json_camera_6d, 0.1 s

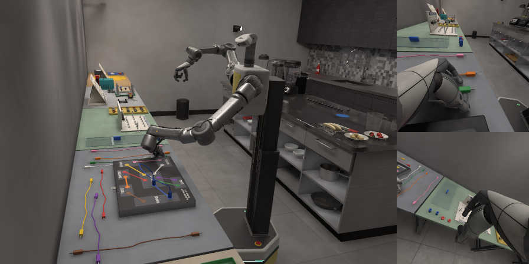R -128 -376 2217, -3 97 25, -99 1 -17, 14, tips 16 29 122, 18 72 124, 7 47 80, -11 43 72. L -215 156 1881, 51 68 53, 46 30 -83, 17, tips 16 -27 121, 17 -74 123, 6 -47 80, -11 -44 71. Base. Camera 759, 4 -95 -32
{"right": {"position": [-0.128, -0.376, 2.217], "rotation": [0.164, 0.251, -0.954, -0.986, 0.012, -0.167], "gripper": 0.014, "thumb": [0.016, 0.029, 0.122], "index": [0.018, 0.072, 0.124], "middle": [0.007, 0.047, 0.080], "ring": [-0.011, 0.043, 0.072]}, "left": {"position": [-0.215, 0.156, 1.881], "rotation": [0.723, -0.672, 0.159, 0.462, 0.299, -0.835], "gripper": 0.017, "thumb": [0.016, -0.027, 0.121], "index": [0.017, -0.074, 0.123], "middle": [0.006, -0.047, 0.080], "ring": [-0.011, -0.044, 0.071]}, "base": [0.000, 0.000, 0.000]}

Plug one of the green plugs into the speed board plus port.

{"right": {"position": [-0.129, -0.376, 2.217], "rotation": [0.164, 0.251, -0.954, -0.986, 0.013, -0.167], "gripper": 0.015, "thumb": [0.016, 0.029, 0.122], "index": [0.018, 0.072, 0.124], "middle": [0.007, 0.047, 0.080], "ring": [-0.011, 0.043, 0.071]}, "left": {"position": [-0.215, 0.159, 1.882], "rotation": [0.724, -0.672, 0.157, 0.462, 0.302, -0.834], "gripper": 0.012, "thumb": [0.017, -0.031, 0.122], "index": [0.017, -0.070, 0.124], "middle": [0.007, -0.047, 0.080], "ring": [-0.011, -0.044, 0.071]}, "base": [0.000, 0.000, 0.000]}
